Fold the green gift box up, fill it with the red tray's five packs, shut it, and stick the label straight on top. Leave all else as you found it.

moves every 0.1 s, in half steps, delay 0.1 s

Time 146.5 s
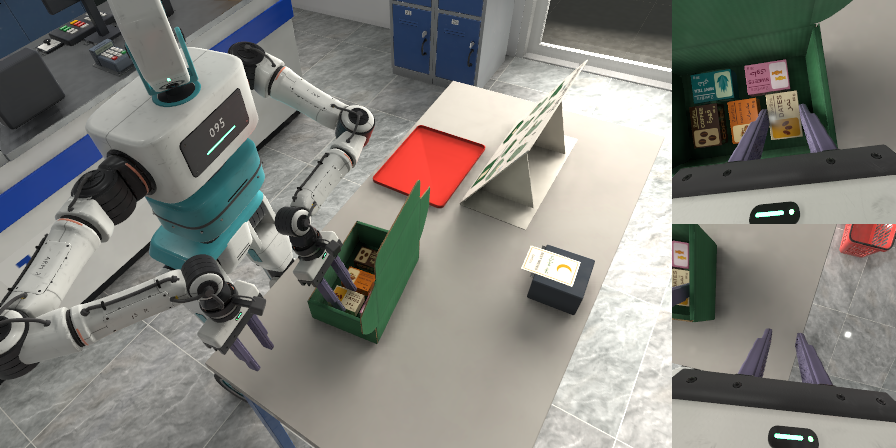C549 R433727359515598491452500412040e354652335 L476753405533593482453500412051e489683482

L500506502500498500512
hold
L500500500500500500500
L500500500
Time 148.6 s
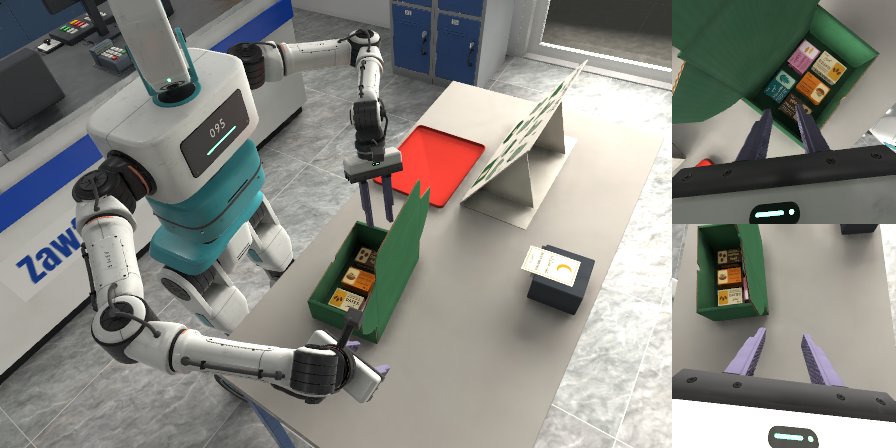C549 R494716353527583549581507442060e404657342 L503723446500592460403490478040e497663548

R545502543503470478500 L562488586486552498500
R518502517 L570486578484552498500
L578482554482550495500
L587480521482550495500
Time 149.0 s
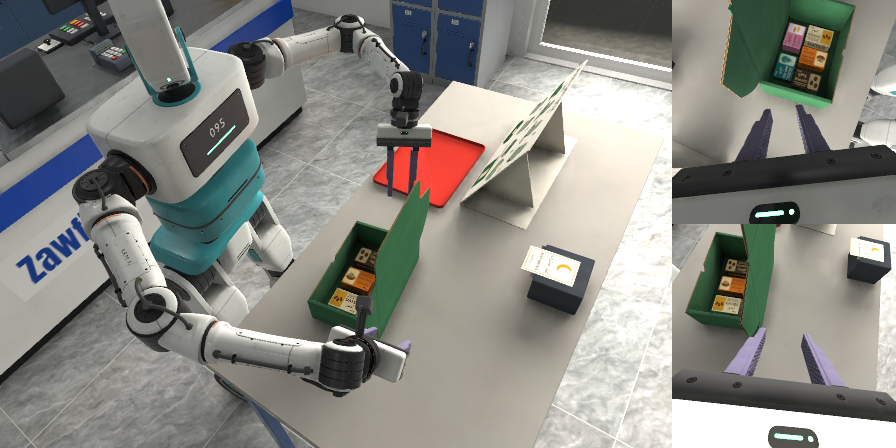C549 R500716359528580553588500453060e409660345 L519720462485586452402492517040e491663559

L581482474480550495500
L564482440478546493500
L533488451486528494500
L511496480
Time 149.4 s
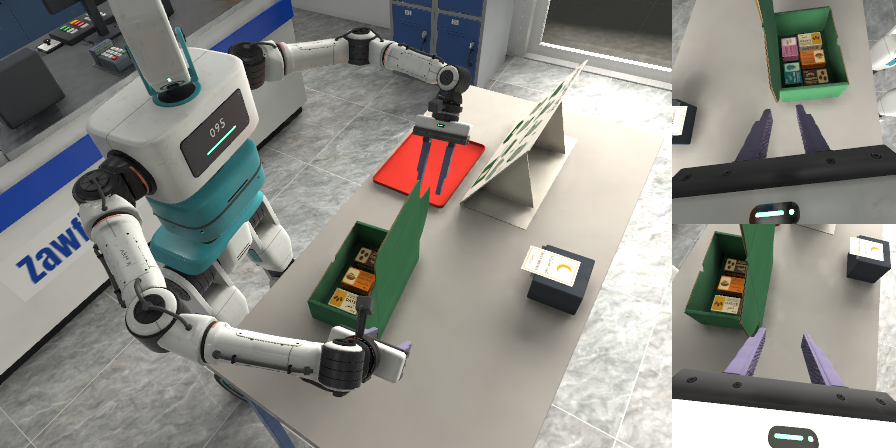C549 R500717359528580553588500453060e409660345 L532716455471579447412499547040e498666543

hold
hold
hold
hold
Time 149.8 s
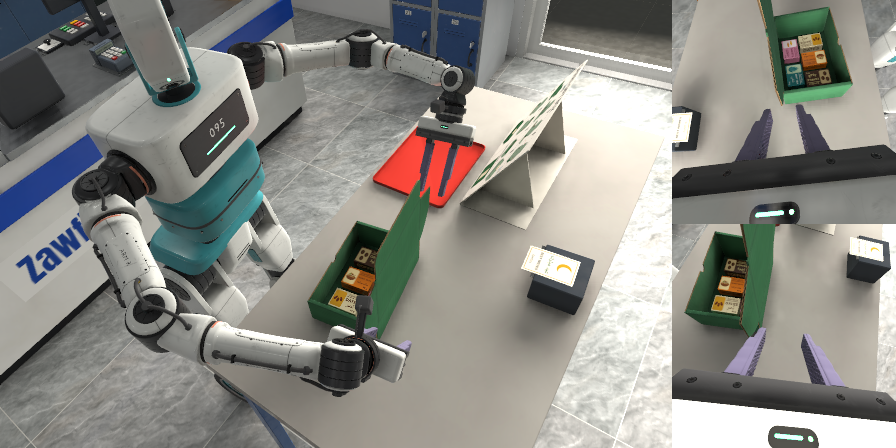C549 R500717359528580553588500453060e409660345 L532716454472580447412500547040e498666543

hold
R500500498
hold
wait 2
R502500498 L483500463e506494484
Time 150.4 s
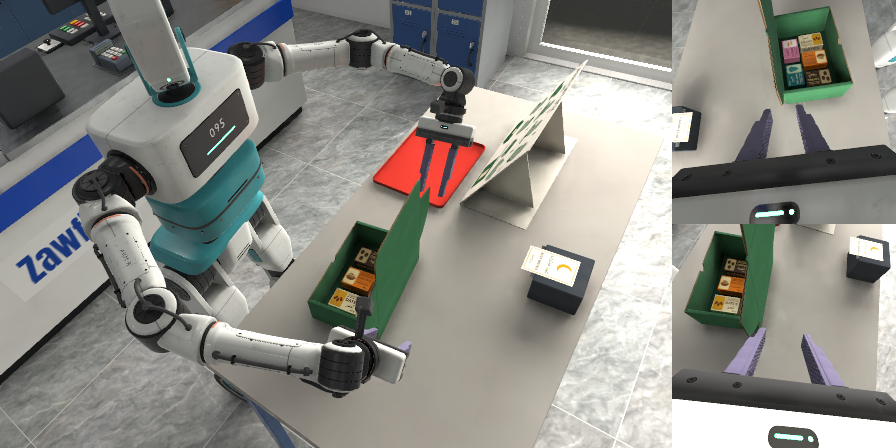C549 R500717358528580553588500453060e409660345 L532716454472580447412500547040e498666543

R504500498 L466500427500500500490
R504500498 L457500411
L454500413500500500480
L454500419
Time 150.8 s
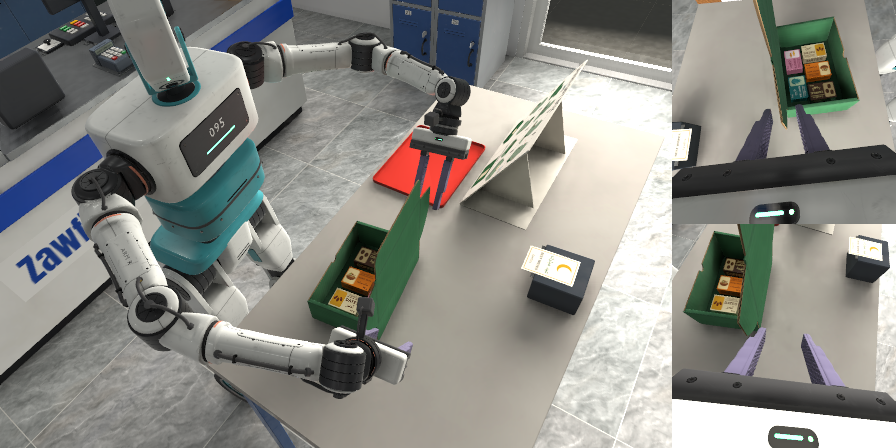C549 R500717358528580553588500453060e410660346 L527716442472580447412500547030e500666537

L462500431500500500480
L477500461e505496478
R496500502 L490500488
R473500517
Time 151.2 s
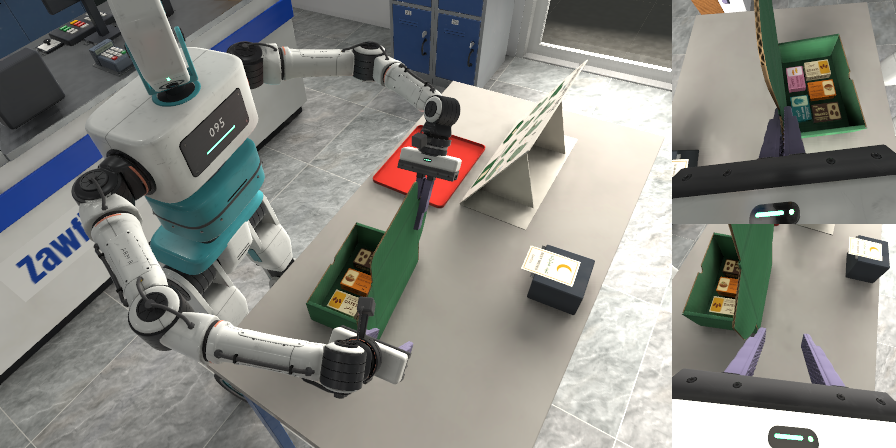C549 R501716358528580553588500453060e410660346 L519716427472580447412500547002e502666529

R453500533
R451500535
R461500533500500500505e455496479
R475500537e470494487
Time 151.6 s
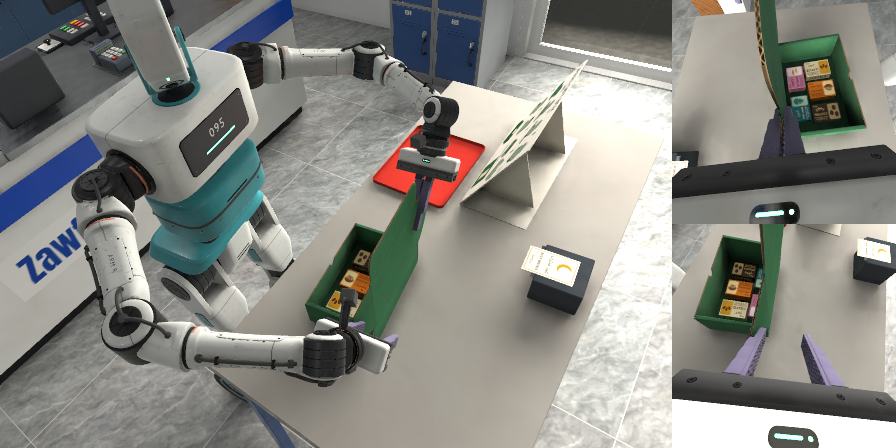C549 R493716363529580552588499452060e399660340 L518716428472580447412500548002e502667529

R485500542e486498494
R493500546e492502498
R499500548e500502500
R505500550502500500497e508500502
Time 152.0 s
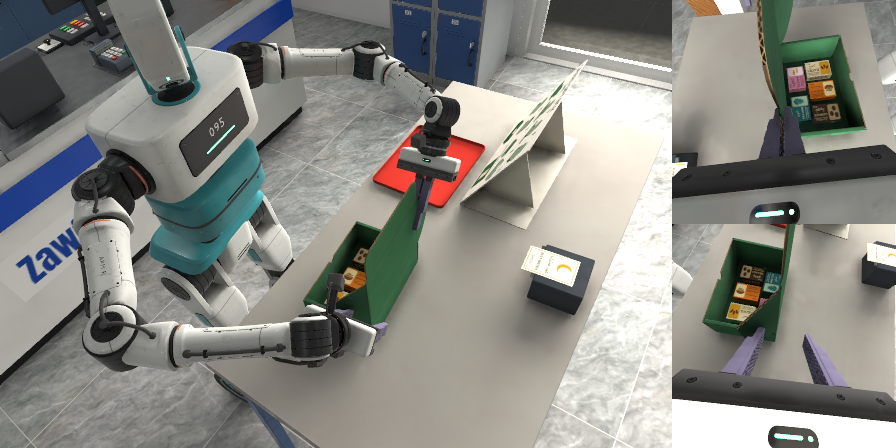C549 R489717371529580552588499453065e394659338 L518716428471580448413500549002e502666529

R513500552502500500487e516496504
R519498551
R523498547502500500465
R525498537
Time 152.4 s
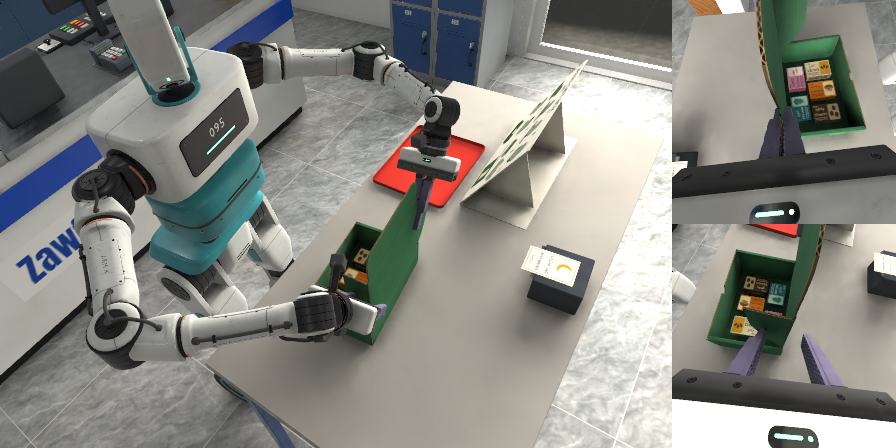C549 R491717382528580553588500453042e398659339 L519716428472580447412500547002e502667529

R525498529502500500478
R523500521
R518500517502500500495
R516500506500500498491
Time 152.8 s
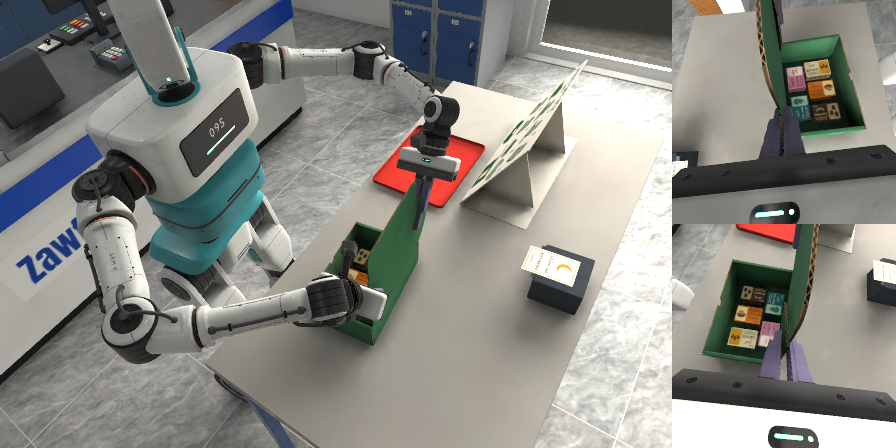C549 R495716387528580553588501453008e402659341 L519716428471580448412500548002e502667529

R516500504
hold
R510500504
hold
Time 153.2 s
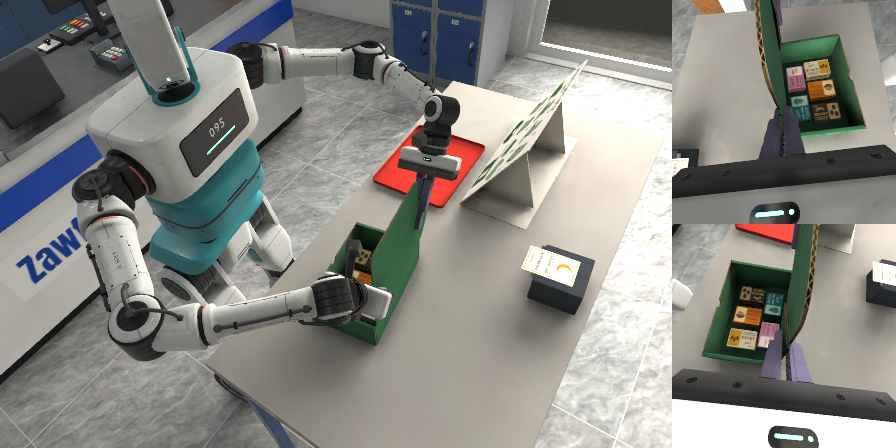C549 R496717387527580553589501454007e403659342 L519716428472580447412500547002e502667530

hold
L496500494500500500522
L500500500500500500533
L517500531
L538500569
L547500589
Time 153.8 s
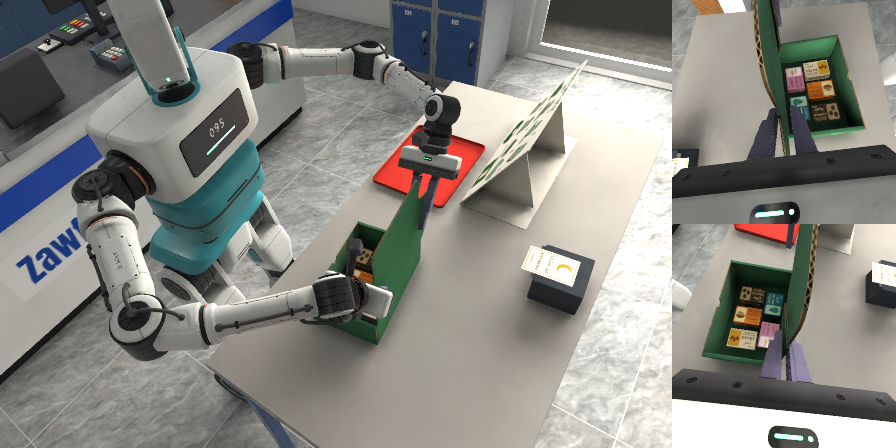C549 R497717388528580553588500453007e404659342 L521716431472580447412500547032e502667531

L548500587
L550500575e491490532
L554500560500500500515
L562500518
